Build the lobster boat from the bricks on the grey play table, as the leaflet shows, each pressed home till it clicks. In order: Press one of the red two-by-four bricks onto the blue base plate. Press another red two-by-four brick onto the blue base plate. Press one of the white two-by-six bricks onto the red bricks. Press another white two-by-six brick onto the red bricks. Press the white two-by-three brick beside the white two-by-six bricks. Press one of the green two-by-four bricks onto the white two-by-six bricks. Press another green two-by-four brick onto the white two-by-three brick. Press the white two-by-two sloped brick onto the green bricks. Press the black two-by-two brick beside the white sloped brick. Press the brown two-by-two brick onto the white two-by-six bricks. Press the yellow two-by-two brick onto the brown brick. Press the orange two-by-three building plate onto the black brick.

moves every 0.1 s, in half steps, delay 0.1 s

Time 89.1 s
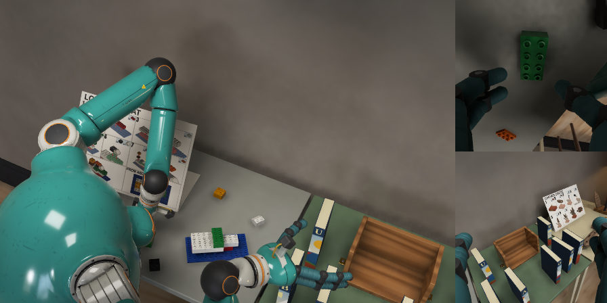C543 R556725423586521546546504411126t500425646i512574647m488574647e501773352 L450845530476597506478501402052t500535645i512466647m488466646e464732577

L502524496503502501500t500496500i500504500m500504500
L501534494504502499500t500495500i500505500m500505500
L502538496506502498500i500505500m500505500
L501532497t500495500i500505500m500505500
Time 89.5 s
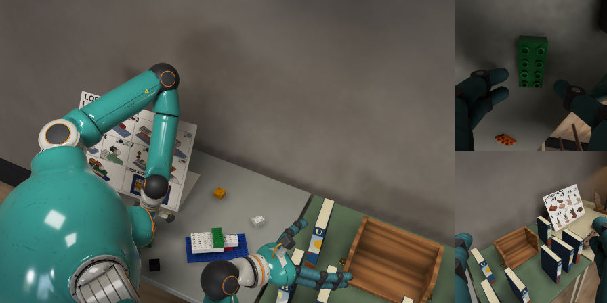C543 R556725423586521546546504411126t500425646i512574647m488574647e501773352 L451849530477597508477502403047t500532645i512469647m488469647e467736575

L500522500t500495500i500505500m500505500
Lt500495500i500505500m500505500
L500504500t500495500i500505500m500505500
Lt500495500i500505500m500505500
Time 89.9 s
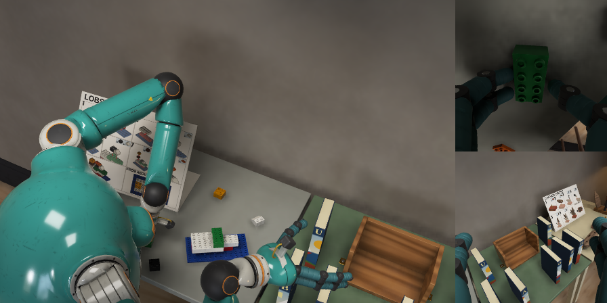C543 R556725423586521546546504411126t500425646i512574647m488574647e501773352 L451854530477597510477504403035t500526645i512474647m488474647e469742573

Lt500495500i500505500m500505500
Lt500499500i500501500m500501500
Lt500488496i500510497m500509497
Lt500476489i500519493m500519493
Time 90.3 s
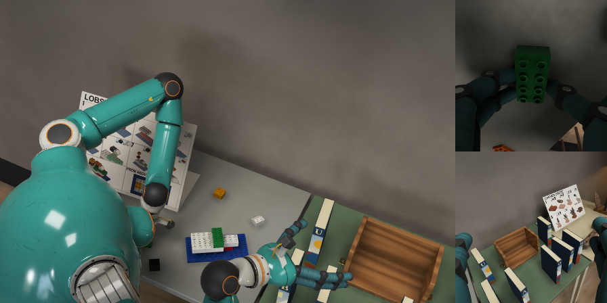C543 R556725423586521546546504411126t500425646i512574647m488574647e501773352 L451854530477597510477504403029t500523646i512477647m488477647e469742573

Lt500467483i500526489m500526489
L500498500t500469484
L500490500t500469484i500526489m500526489
L502480499
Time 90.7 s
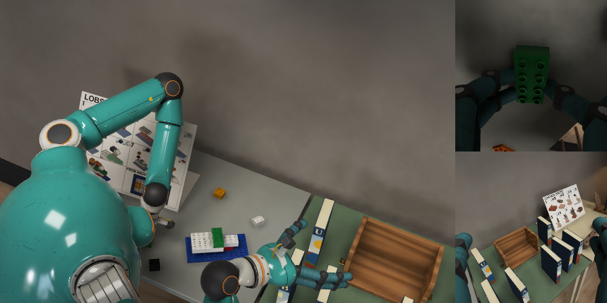C543 R556725423586521546546504411126t500425646i512574647m488574647e501773352 L451854530477597510477504403025t500521644i512479646m488479646e469742573

L512464499500498500500e493460497
L526450500500496500500e488444496
L548440500500492500500
L568438498500488500500
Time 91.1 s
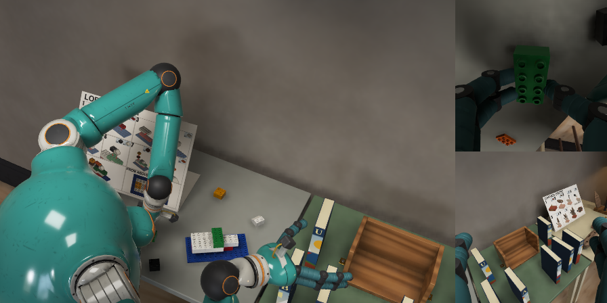C543 R556725423587521546546504411126t500425646i512574647m488574647e501773352 L455845529477597509479504402025t500521644i512479646m488479646e468734573

L587446497500486500500
L597458498500486500500
L603468496500486500500
L608476496499486498500
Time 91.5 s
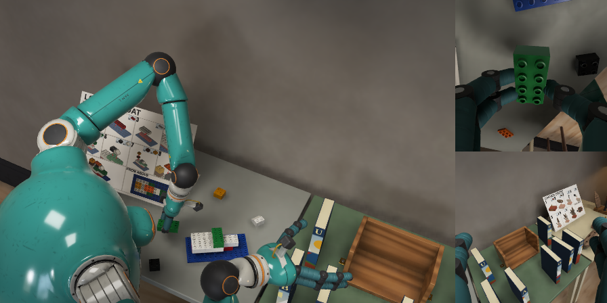C543 R556725423587521546546504411126t500425646i512574647m488574647e501773352 L471835529477597507488504401025t500521644i512479646m488479646e464725573

L609484495499488498500e525512476
L608492496500488500500
L609498495500486500500
L609504497502486499500
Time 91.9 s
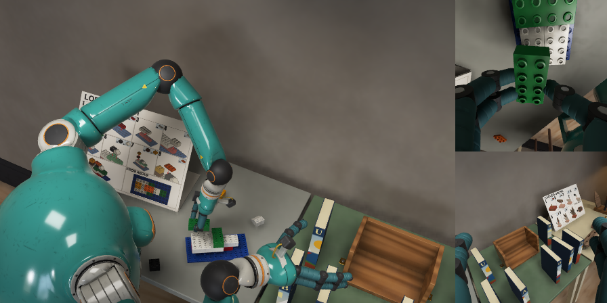C543 R556725423587521545546504411126t500425646i512574647m488574647e501773352 L497831528476597504499504400025t500521644i512479646m488479646e469728569

L602512497501488497500
L590516498499488498500
L567516499500490500500
L542512498502494499500
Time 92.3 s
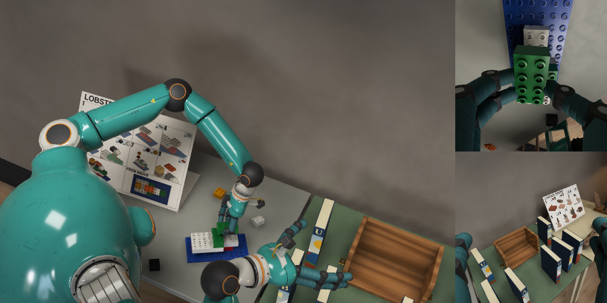C543 R556725423587521545546504411126t500425646i512574647m488574647e501773352 L518834527475597501509504400025t500521644i512479646m488479646e476738561

L519506499
hold
hold
L500500500
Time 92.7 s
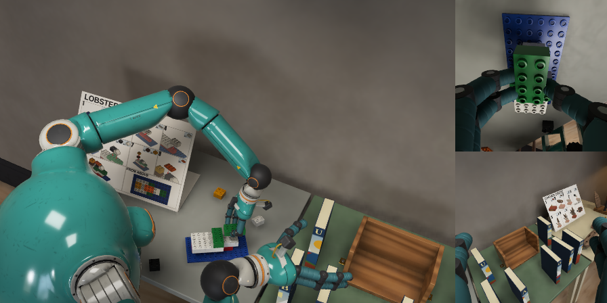C543 R556725423587521546546504411126t500425646i512574647m488574647e501773352 L521835527476597502510504401025t500521644i512479646m488479646e479742558

L500502500
L500512500
L499524498503500501500
L499526498
L497522499e503510491
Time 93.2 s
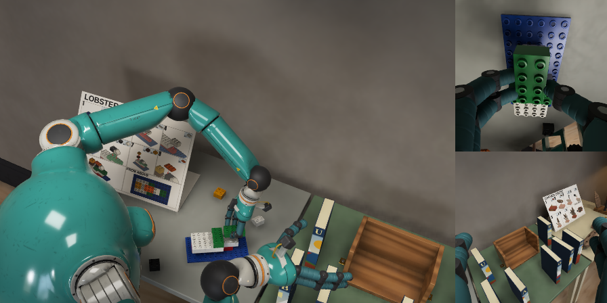C543 R556725423586521546546504411126t500425646i512574647m488574647e501773352 L521838527476597502510505401025t500521644i512479646m488479646e479743558

L497518499e503506493
L500514500
L498514501
L501508502
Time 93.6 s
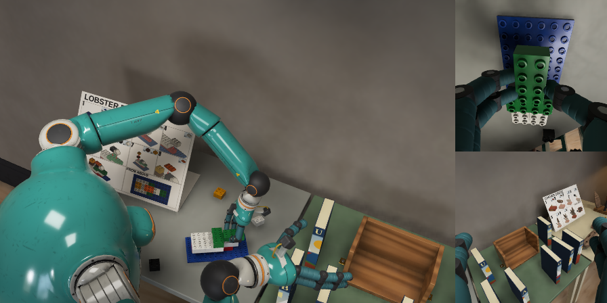C543 R556725423586521546546504411126t500425646i512574647m488574647e501773352 L521842527476597503510505401025t500521644i512479646m488479646e480745556

L500512500
L499518498503500501500
L499526498506500501500
L499530498506500501500
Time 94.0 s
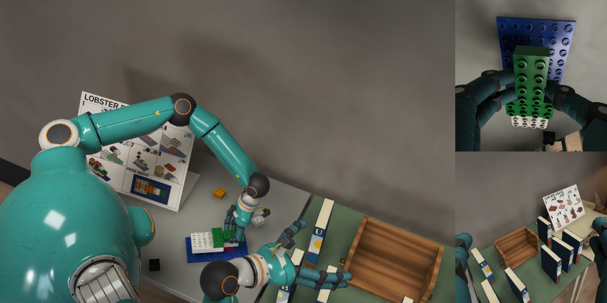C543 R556725423587521546546504411126t500425646i512574647m488574647e501773352 L521843527476597504510506401025t500520644i512478646m488478646e480746556

L500530500
L498530501
hold
hold
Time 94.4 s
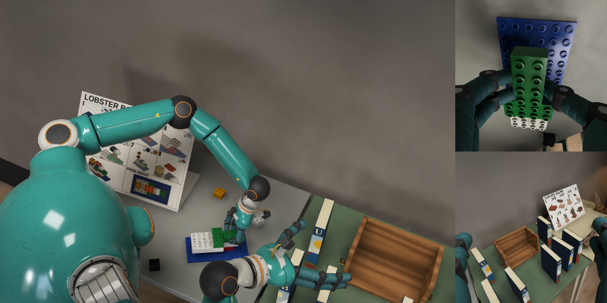C543 R556725423586521546546504411126t500425646i512574647m488574647e501773352 L521843526476597506510509401025t500519643i512477646m488477646e481746554

L499514503496500501500
L499500503492500498500
L498500501
hold
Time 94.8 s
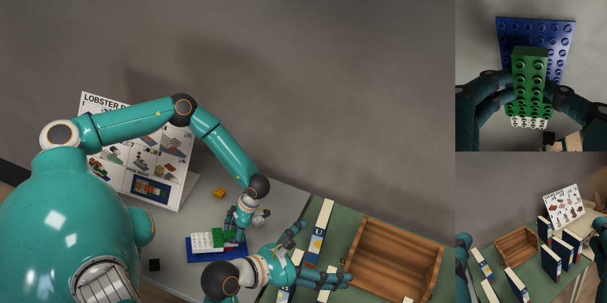C543 R556725423586521546546504411126t500425646i512574647m488574647e501774352 L521843526476597503510506401025t500519643i512477646m488477646e480746556

L498502497
L496502498
hold
L501504502
